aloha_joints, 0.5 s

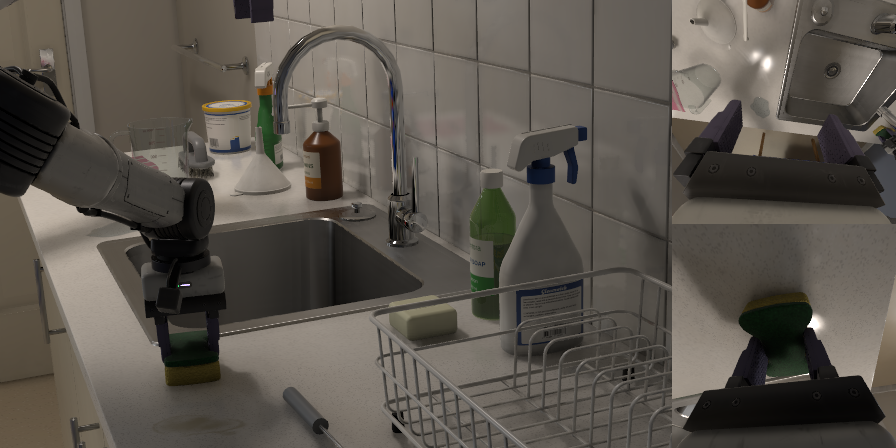R joints 61 83 -98 130 -118 65 -27, 298 -387 940, 0 0 -100, -99 17 0, 46. L joints 109 40 -97 84 104 -97 44, 584 250 1276, 0 0 -100, 0 -100 0, 94. Torso joints 606. Base. Camera 62 -1651 1432, 31 91 -27, 94 -34 -6
[1.911, 0.700, -1.697, 1.466, 1.819, -1.692, 0.766, 1.00, 1.061, 1.453, -1.710, 2.269, -2.066, 1.128, -0.466, 0.49, 0.606, 0.000, 0.000, 0.000]

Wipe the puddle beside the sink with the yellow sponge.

[1.912, 0.700, -1.696, 1.465, 1.820, -1.694, 0.765, 1.00, 1.213, 1.373, -1.732, 2.381, -2.005, 1.275, -0.352, 0.47, 0.605, 0.000, 0.000, 0.000]
